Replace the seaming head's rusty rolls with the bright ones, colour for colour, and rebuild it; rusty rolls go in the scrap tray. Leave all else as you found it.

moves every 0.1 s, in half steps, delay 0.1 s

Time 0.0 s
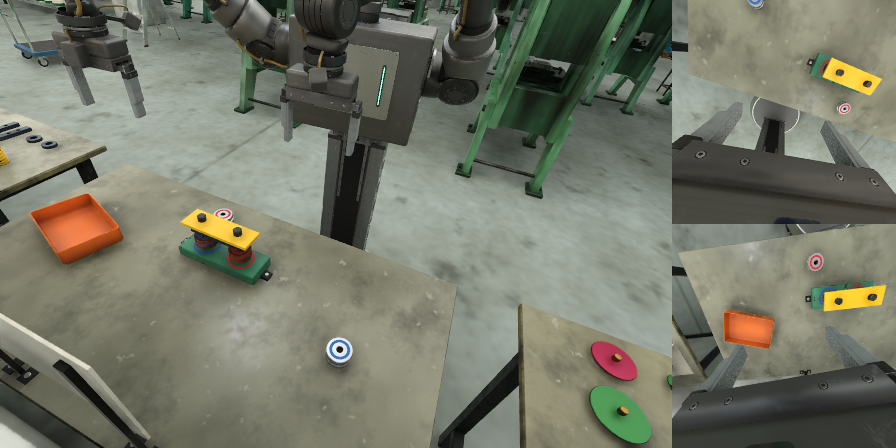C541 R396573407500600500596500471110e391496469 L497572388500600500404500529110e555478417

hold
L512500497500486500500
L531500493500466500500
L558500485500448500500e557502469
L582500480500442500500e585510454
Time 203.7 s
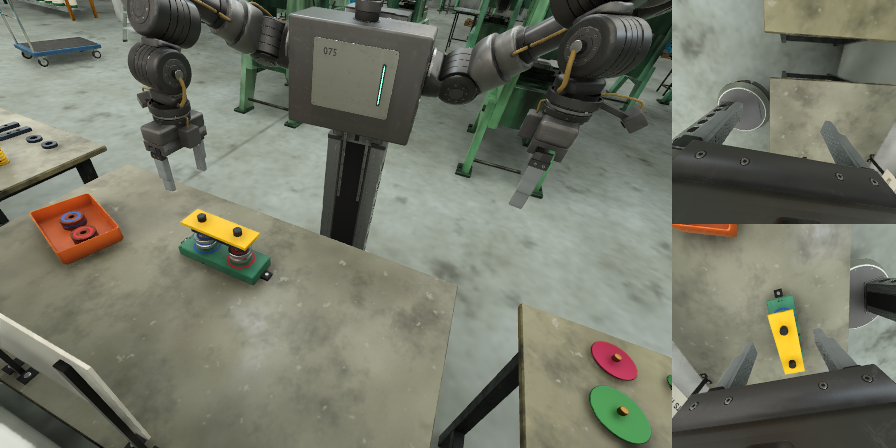C541 R428602396500600500540500592080e394513444 L586572365500600500446500416110e631496408

hold
hold
hold
hold
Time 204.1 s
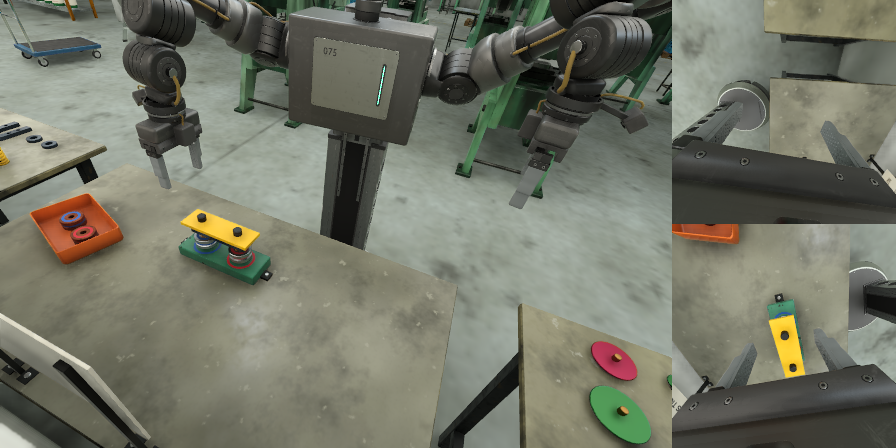C541 R426602396500600500540500592080e393513445 L586572365500600500446500416110e631496408

hold
hold
hold
hold
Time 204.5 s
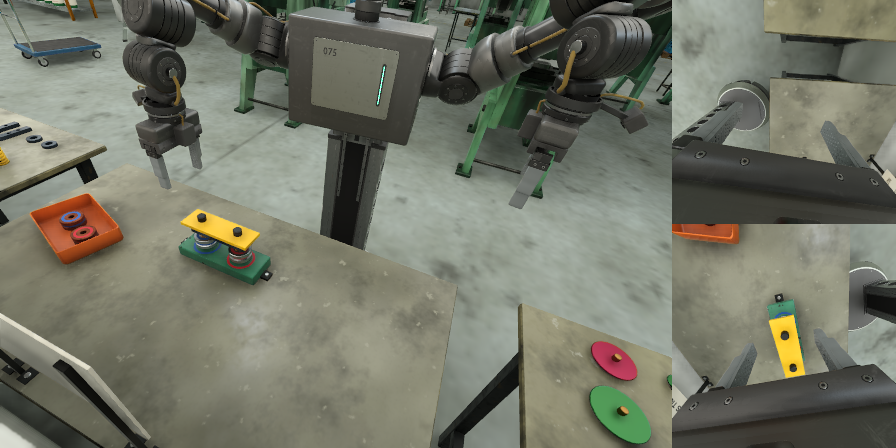C541 R426602396500600500540500592080e393513445 L586572365500600500446500416110e631496408

hold
hold
hold
hold
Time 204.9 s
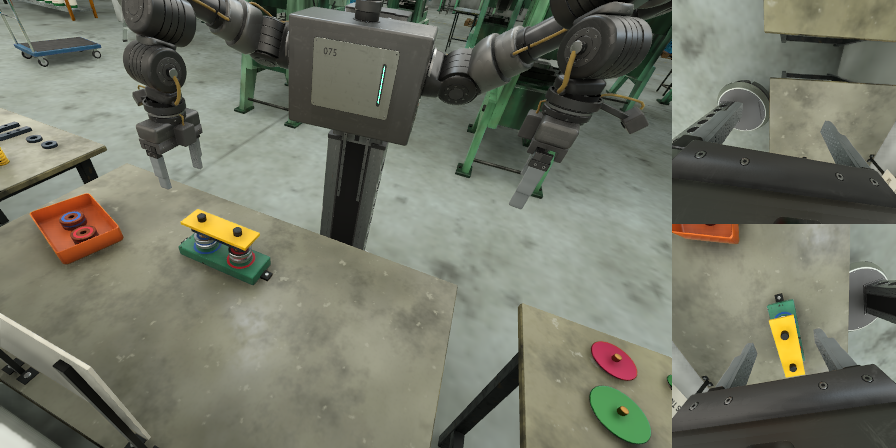C541 R426602396500600500540500592080e393513445 L586572365500600500446500416110e631496408

done
